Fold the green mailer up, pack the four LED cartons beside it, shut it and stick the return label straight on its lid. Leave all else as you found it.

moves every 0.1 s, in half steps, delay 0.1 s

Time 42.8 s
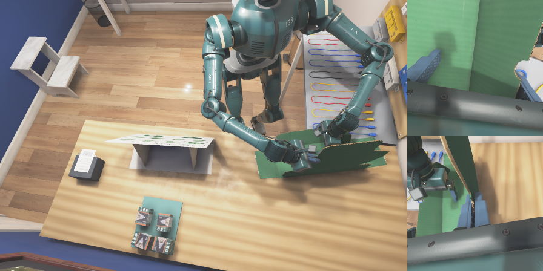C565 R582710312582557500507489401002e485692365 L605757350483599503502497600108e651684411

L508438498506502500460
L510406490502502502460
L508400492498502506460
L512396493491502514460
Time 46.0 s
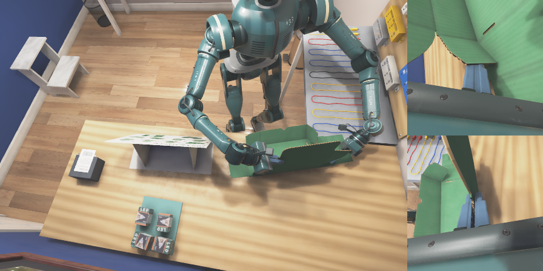C565 R549710313582557503510491401002e461694371 L610751324433558453536581547000e654703423

L445504528479520471500
L441504515477526467500
L438502499477530465500
L439502485477528465500
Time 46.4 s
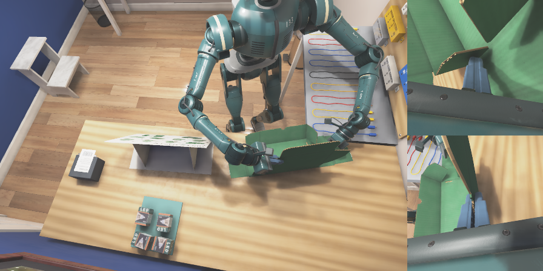C565 R548710313582557503510491401002e461694371 L599752330439564453558576529000e657702425

L447500472483522473500
L456498462489514483500
L470500455494506492500
L484494461498502496540
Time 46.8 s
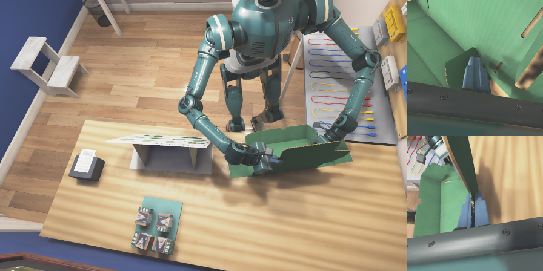C565 R548710312582557503509491401002e460694371 L588752325445570454575565509000e650699416

L502462500500500496540
L518428539502500492540
L530412551505502472500
L536414548508502450500
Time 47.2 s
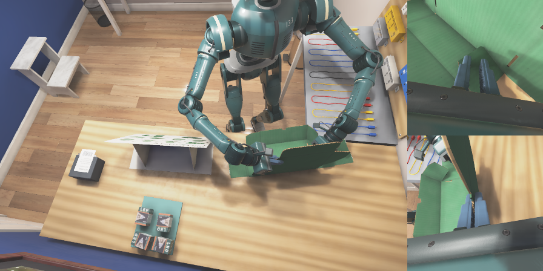C565 R548710312582557502509490401002e460694372 L587744324448572455578562508020e651695414

L534436552509500440500
L529464565505498438500
L523494581499498438500
L514512583494498444500
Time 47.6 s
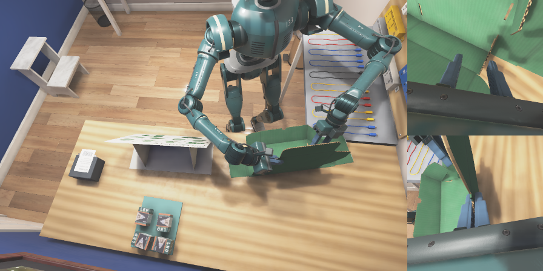C565 R548710312582557502509491401002e460694372 L594730336480589459596526509042e655677414

L508514554496498464500
L503506520
hold
hold
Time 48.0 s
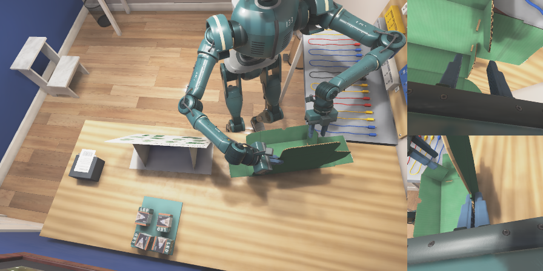C565 R548710312582557502509490401002e460694371 L595732347505589455600500510042e655673413

L504538502500500500500
L506576500
L506586492
L503572482
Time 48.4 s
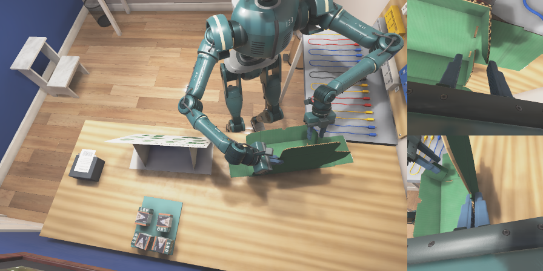C565 R548710312582557502509491401002e460694371 L596740347505590456599500510042e654677413

L503550468
L506528456
L504518448
L504518448498500500500
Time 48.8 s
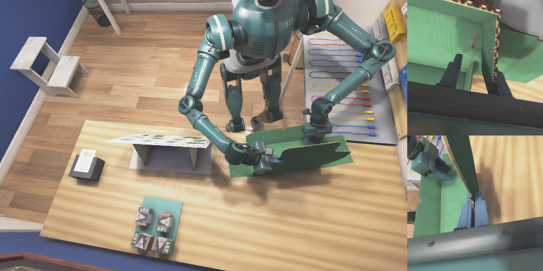C565 R548710312582557502509491401002e460694371 L597751341505590456600500510042e651683411

L504516448494500500500
L506518450490500500500
L504516452480500499500
L504512456470500499500
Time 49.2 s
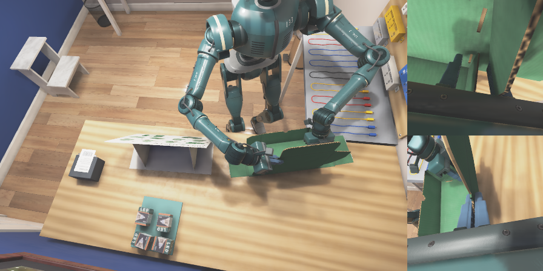C565 R548710312582557502509490401002e460694371 L598754330505588453600500510042e646685407

L503508474476500499500
hold
L500506502
hold
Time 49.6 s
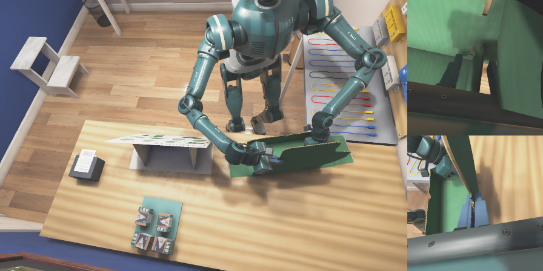C565 R548710312582557502509491401002e460694371 L599755323506581441600500510042e645687407

L500506504498500500488
R500500502 L498508502
R500500504 L498508502500500500476
R498502506 L496508502
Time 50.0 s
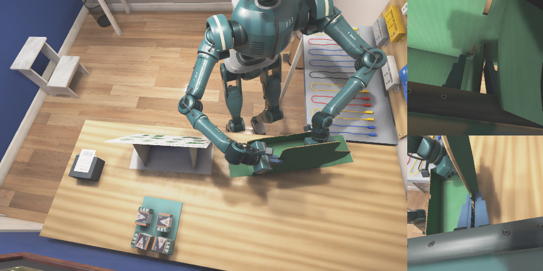C565 R548710313582557502509491401002e460694372 L598755323506581441600500510027e645687407

R498502506 L496506500498500500485
L494506500
hold
L498504502500498498497
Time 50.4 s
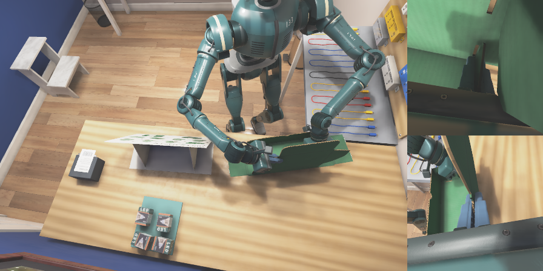C565 R548710314582557502509490401002e459694372 L598756323506581441600500509005e644688407

L498504502500500498495
hold
hold
hold
R522500499498502502500 L524504497498502500500
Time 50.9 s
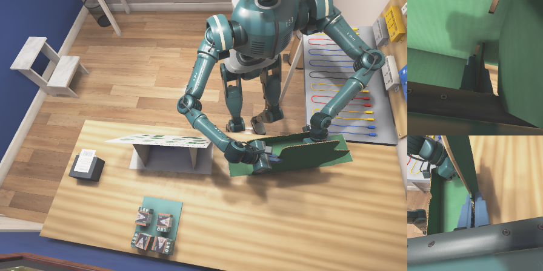C565 R548710314582557502509490401002e459694372 L597756323506581441600500509002e644688406

R544500500498504502500 L546504494498504500500
R556502500500506502500 L558502491500506498500
R554502500500506502500 L557502488500506498500
R552502500500506502500 L555502488498504498500
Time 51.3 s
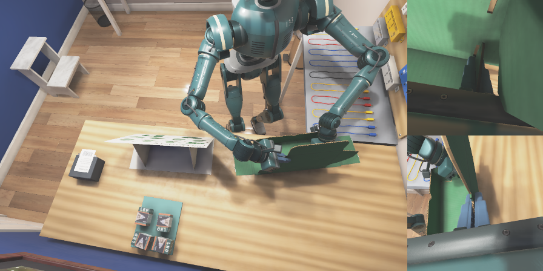C565 R557710314582557499506490401002e463694371 L606756321503581441600500505002e648687409

R552502500500506502500 L555502488498504498500
R556504500500506502500 L558502491500504498500
R558502500500504502500 L560502493500504498500
R558502500500502502500 L560502495
